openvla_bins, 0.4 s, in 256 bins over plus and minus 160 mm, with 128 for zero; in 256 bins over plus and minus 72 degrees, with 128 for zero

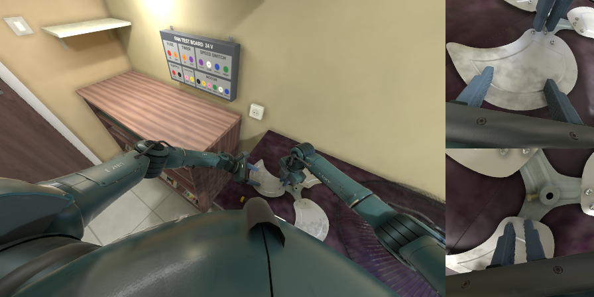R 279 152 687, -1 66 75, 31 71 -63, 14. L 161 134 720, 83 40 38, -6 75 -66, 72. Base. Head 11 49. Camera 1395, 0 -66 -75

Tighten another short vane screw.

129 133 123 129 79 72 34 128 128 128 128 128 128 168 128 128 128 128 128
